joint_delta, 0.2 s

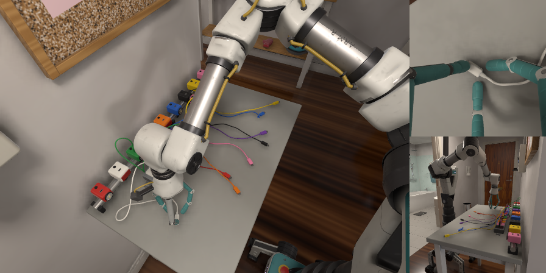R joints 119 16 -125 115 109 -49 140, 484 51 14, -10 15 -98, 54 -82 -18, 26, tips 0 -19 200, 17 10 200, -17 10 199. Torso joints 278. Base. Camera 277 201 681, 32 -53 -79, -88 -47 -4

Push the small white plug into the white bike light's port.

R491511505496507503484489t500506500i495498500m504498500 B500500500
